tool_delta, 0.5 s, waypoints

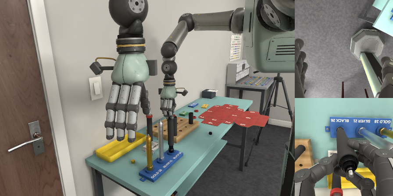R 96 332 903, -2 99 -10, -54 -9 -84, 20, tips 0 -15 141, 23 15 147, 0 23 146, -23 -12 137. L -35 156 408, -1 100 0, 32 0 95, 126, tips 0 76 145, 23 -74 147, 0 -74 147, -23 -74 147. Base. Camera 524, -1 26 97, 100 4 0

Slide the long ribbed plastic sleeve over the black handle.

R499490540502498500486t500531482i500475489m500474491r500500500 L501500501500499500500 B500500500
